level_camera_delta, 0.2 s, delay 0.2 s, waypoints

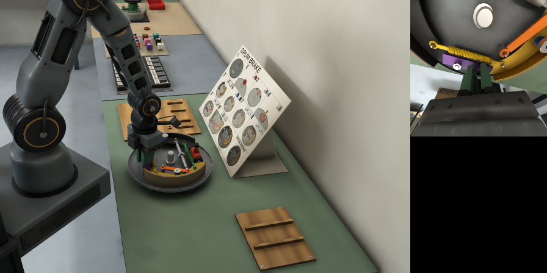R -127 736 959, 0 100 -1, 71 0 -71, 12. Base. Camera 807, 4 56 83, 100 -7 0

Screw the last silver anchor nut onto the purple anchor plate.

R500500500500606499488 B500500500
